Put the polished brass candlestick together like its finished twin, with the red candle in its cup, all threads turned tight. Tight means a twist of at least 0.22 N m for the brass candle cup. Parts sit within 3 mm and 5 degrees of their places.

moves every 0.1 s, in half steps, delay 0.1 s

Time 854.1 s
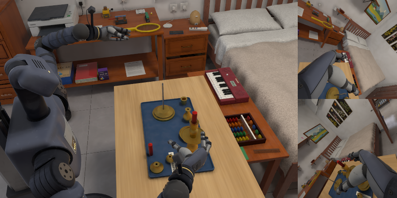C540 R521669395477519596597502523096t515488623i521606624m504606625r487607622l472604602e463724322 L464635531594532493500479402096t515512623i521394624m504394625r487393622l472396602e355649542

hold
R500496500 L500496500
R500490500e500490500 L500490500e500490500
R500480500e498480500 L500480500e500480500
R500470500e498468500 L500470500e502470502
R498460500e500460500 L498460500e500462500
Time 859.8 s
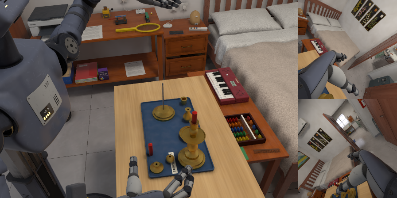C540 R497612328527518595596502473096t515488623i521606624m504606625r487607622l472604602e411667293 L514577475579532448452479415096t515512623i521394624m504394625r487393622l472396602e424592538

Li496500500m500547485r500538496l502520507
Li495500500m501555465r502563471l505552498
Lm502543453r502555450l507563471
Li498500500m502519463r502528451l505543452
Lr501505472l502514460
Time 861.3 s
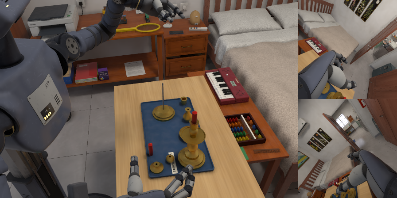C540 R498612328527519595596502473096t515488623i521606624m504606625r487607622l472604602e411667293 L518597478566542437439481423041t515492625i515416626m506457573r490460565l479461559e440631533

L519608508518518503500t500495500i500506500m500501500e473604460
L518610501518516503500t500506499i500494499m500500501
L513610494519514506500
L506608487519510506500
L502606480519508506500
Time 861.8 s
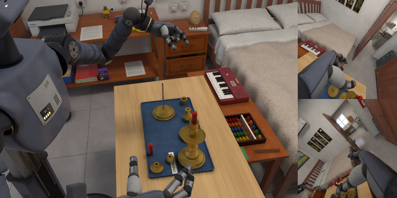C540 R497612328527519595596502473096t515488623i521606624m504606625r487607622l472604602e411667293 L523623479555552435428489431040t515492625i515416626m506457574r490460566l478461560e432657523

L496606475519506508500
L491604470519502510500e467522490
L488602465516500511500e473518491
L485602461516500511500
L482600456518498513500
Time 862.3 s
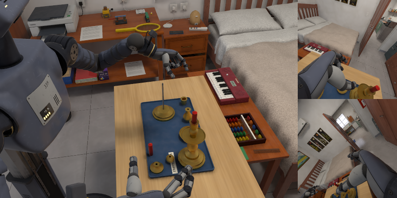C540 R497612328527519595596502473096t515488623i521606624m504606625r487607622l472604602e411667293 L522652473547567442425495434046t515495624i515412625m506457574r490460566l478461560e423665519

L478598453518496513500
L477594451518494513500
L473594448517494515500
L471592446517492515500e508534457
L470590444517490515500
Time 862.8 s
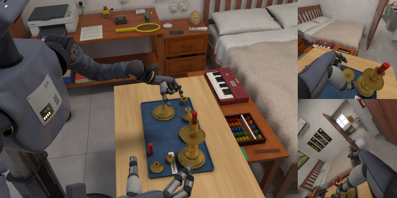C540 R497612328527519595596502473096t515488623i521606624m504606625r487607622l472604602e411667293 L515682460538582457428497431046t515495624i515412625m506457574r490460566l478461560e421674511

L468588441517490515500
L467586439517490517500
L465586439517490517500
L463586438517488517500e505532430
L463584436517488519500e507530428
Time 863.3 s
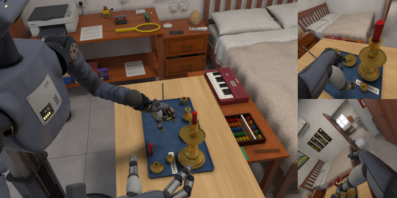C540 R497612328527519595596502473096t515488623i521606624m504606625r487607622l472604602e411667293 L506706445528592474435498424046t515495624i515412625m506457574r490460566l478461560e422684494

L463582436517488519500e504528421
L461580436515488519500e501524419
L459578436515486517500e504518421
L466568443514488515500e512510433
L475552457510492512500e511506449
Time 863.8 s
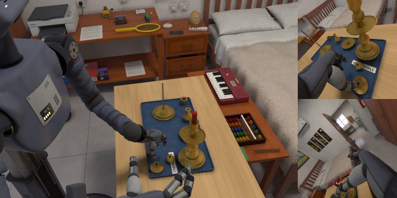C540 R497612328527519595596502473096t515488623i521606624m504606625r487607622l472604602e411667293 L495728428514599491445500417046t515495624i515412625m506457574r490460566l478461560e424691473

L484530475507496507500
L492512490503498505500
L498502500
hold
hold
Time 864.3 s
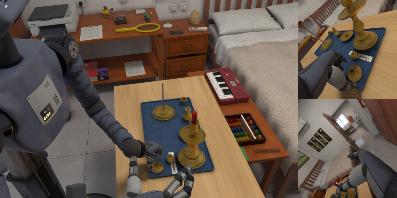C540 R497612328527519595596502473096t515488623i521606624m504606625r487607622l472604602e411667293 L491736422508600497448502414046t515495624i515412625m506457574r490460566l478461560e425692466

L502516500
L502532500
L502538500
L502536500
L502532500
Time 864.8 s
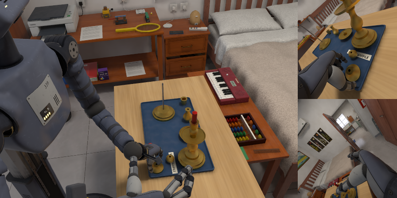C540 R497612328527519595596502473096t515488623i521606624m504606625r487607622l472604602e411667293 L492741422508600497448502414046t515495624i515412625m506457574r490460566l478461560e425692465

L500526500
L500514500
L500506500498500500500
hold
hold
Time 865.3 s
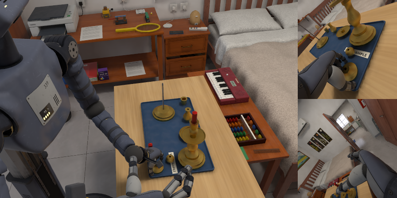C540 R497612328527519595596501473096t515488623i521606624m504606625r487607622l472604602e411667293 L492746422508600496448501414045t514494624i515412625m506457574r490460566l478461560e424692464

Lt501494500i500506500
Lt501493500
Li500506500
L500504502i500506500
Li500501500
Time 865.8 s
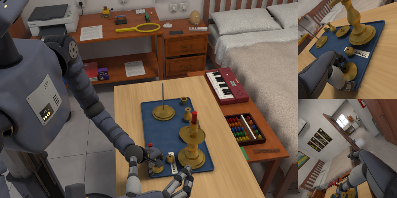C540 R497612328527518595596502473096t515488623i521606624m504606625r487607622l472604602e411667293 L492746422508600495448500414043t514494624i515415625m506457574r490460566l478461560e424692464

hold
Lt501493500i500506500
Lt502480499i502519498m500500498r500500498l501500498
Lt503469496i503530495m500500497r500500497
Lt503467494i503531493m500500497l501500497
Lt503464493i503530492m500500497r500500497
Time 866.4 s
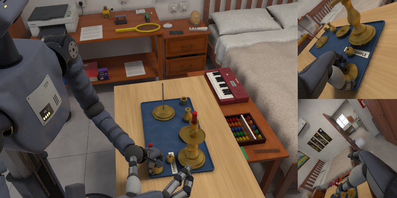C540 R497612328527518595596501473096t515488623i521606624m504606625r487607622l472604602e411667293 L492746421508600495448500414036t514491624i516422625m506457572r490460564l479461558e424692464

Lm500500497r500500497l500500498
Li503530492m500500497l500500498
Lm500500497r500500497l500500498
hold
L500500502m500500497r500499497l500499498
L500496500
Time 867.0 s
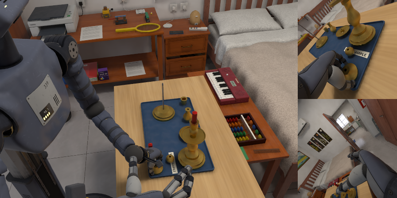C540 R497612328527518595596502473096t515488623i521606624m504606625r487607622l472604602e411667293 L492746421508600495448500414036t514490624i514422625m506457567r490460560l479460554e424692464

L500494498m500500497r500499498l500499498
L500490498
L500486498
L500484500m500499499r499499499l500499499
hold
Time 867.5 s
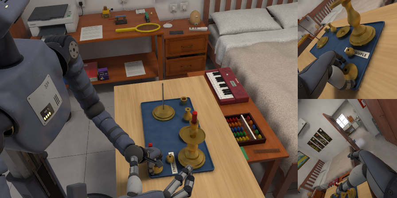C540 R498612328527519595596502473096t515488623i521606624m504606625r487607622l472604602e411667293 L492745421508600496448501414035t514490624i514422625m506457564r490459557l478459552e424692464

L500492502
Lm500499500r500498499
hold
L500494500
L501474504e509498508
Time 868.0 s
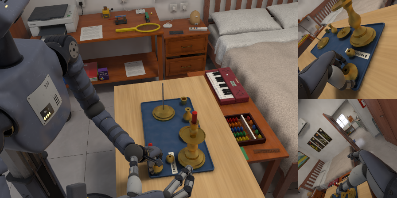C540 R497612328527519595596502473096t515488623i521606624m504606625r487607622l472604602e411667293 L492743421508600496448501414036t514490624i514422625m506455563r490457556l478458551e424692464

L508448514e513496517
L522430533500502500500e519492528
L536422549500504500500e525490539
L545422565500506500500e529486550
L545428575500506500500e526482558
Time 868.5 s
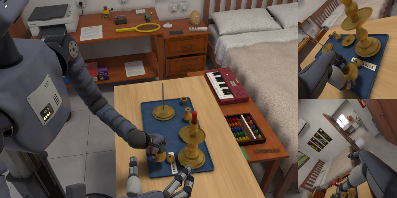C540 R497612328527518595596502473096t515488623i521606624m504606625r487607622l472604602e411667293 L498728429508600496447501415036t514490624i514422625m506455563r490457556l478458551e428691470

L535436584500506500500e518480566
L526440590500506500500e507478572
L517444597502508500500t502465492e498474579
L510446599502508498500e491468582
L504448600500506500500e485464583
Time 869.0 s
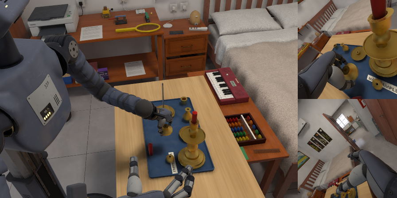C540 R497612328527519595596502473096t515488623i521606624m504606625r487607622l472604602e411667293 L506712453508600496441501419036t514489624i514422625m506455563r490457556l478458551e431685488

L502450600500506500500e479460582
L500452600500506500500e473456580
L498452601500506500500e469452578
L497452603500506500500e464446575
L497454603502506500500e461442570
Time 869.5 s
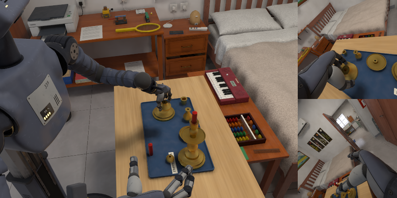C540 R498612328527519595596502473096t515488623i521606624m504606625r487607622l472604602e411667293 L506700480508600495436501423036t513489624i514422625m506455563r490457556l478458551e425674510

L495452603502506498500e458442561
L496454601502506498500e456448551
L497456595500504500500e458458539
L497464585500504500500e463468526
L497486558
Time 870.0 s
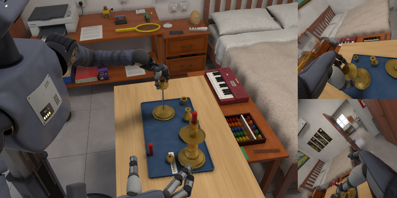C540 R497612328527519595596502473096t515488623i521606624m504606625r487607622l472604602e411667293 L505689507507600495432501426036t513489624i514422625m506455563r490457556l478458551e414660525

L498508532
L500512512
hold
hold
hold
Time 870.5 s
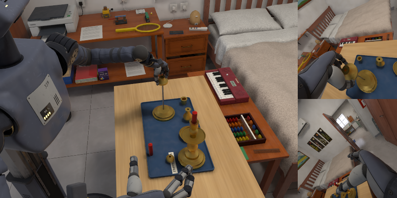C540 R498612328527519595596502473096t515488623i521606624m504606625r487607622l472604602e411667293 L505690513507600495432501427036t513489624i514422625m506455563r490457556l478458551e409658526

L498496500500502500500
hold
L500498500498500500500
L502502498494500497500
L502504498492500497500
